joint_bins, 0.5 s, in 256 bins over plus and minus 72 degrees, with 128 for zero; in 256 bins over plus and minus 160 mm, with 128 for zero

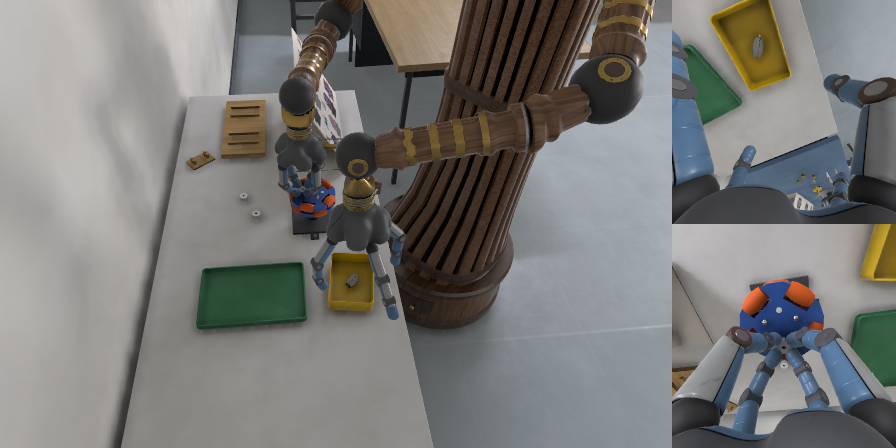R joints 37 33 -71 87 31 -98 40, 660 -140 124, -1 0 -100, 100 -7 -1, 16, tips 0 -18 177, 18 0 177, 0 18 178, -18 0 177. L joints 28 67 -97 70 61 -80 25, 791 178 184, 7 15 -99, -92 39 -1, 148, tips 0 84 179, 146 0 158, 0 -84 179, -146 0 157. Torso joints 581. Base. Camera 1259 535 991, -49 -45 -75, -69 72 2

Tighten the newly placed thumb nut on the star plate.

117 116 152 128 112 122 219 2 128 128 128 128 128 128 128 128 128 128 128 128 128 128 128 128 128 128 128 193 128 128 128 128 128 128 128 128 128 128 128 128 128 128 128 128
